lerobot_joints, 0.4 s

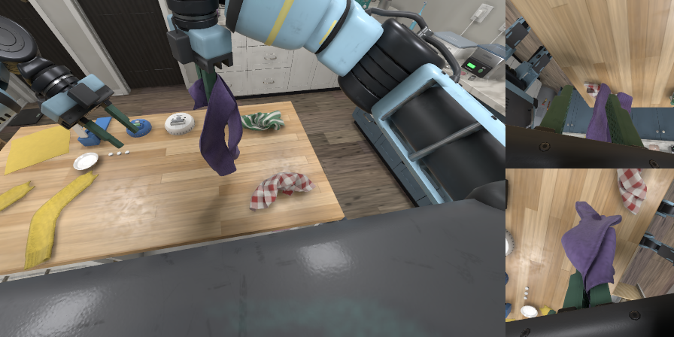R joints 112 4 -66 77 -91 113 133, 482 17 1168, 1 3 -100, -86 -51 -2, 4. L joints 99 47 -69 82 117 -99 -79, 495 233 1080, -27 -50 -82, 87 -49 1, 42. Torso joints 471. Base. Head -10 55. Camera 142 -12 1379, 57 -10 -82, -17 -99 0
{"right_j1.pos": 112.3, "right_j2.pos": 4.2, "right_j3.pos": -66.0, "right_j4.pos": 76.8, "right_j5.pos": -91.3, "right_j6.pos": 112.8, "right_j7.pos": 132.8, "right_grip.pos": 4, "left_j1.pos": 98.8, "left_j2.pos": 47.2, "left_j3.pos": -68.5, "left_j4.pos": 82.5, "left_j5.pos": 116.9, "left_j6.pos": -98.5, "left_j7.pos": -79.0, "left_grip.pos": 38, "t1.pos": 470.7, "forward.pos": 0.0, "left.pos": 0.0, "turn_left.pos": 0.0, "pan.pos": -9.9, "tilt.pos": 54.9}

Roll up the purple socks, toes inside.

{"right_j1.pos": 112.2, "right_j2.pos": 4.2, "right_j3.pos": -65.9, "right_j4.pos": 76.8, "right_j5.pos": -91.3, "right_j6.pos": 112.8, "right_j7.pos": 132.8, "right_grip.pos": 0, "left_j1.pos": 98.8, "left_j2.pos": 47.2, "left_j3.pos": -68.6, "left_j4.pos": 82.5, "left_j5.pos": 116.9, "left_j6.pos": -98.5, "left_j7.pos": -79.1, "left_grip.pos": 38, "t1.pos": 470.8, "forward.pos": 0.0, "left.pos": -0.1, "turn_left.pos": 0.0, "pan.pos": -9.8, "tilt.pos": 54.9}
